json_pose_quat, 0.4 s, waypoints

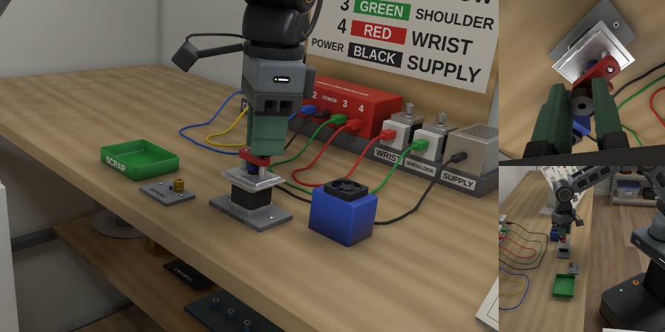R 568 -143 983, 1 1 -100, 94 35 1, 21. Camera -60 -227 1193, 92 15 -36, 18 -98 7
{"arm": {"position": [0.568, -0.143, 0.983], "rotation": [0.001, -0.569, -0.822, -0.007], "gripper": 0.021}}

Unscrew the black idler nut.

{"arm": {"rotation": [-0.006, -0.313, -0.950, -0.005], "gripper": 0.036}}
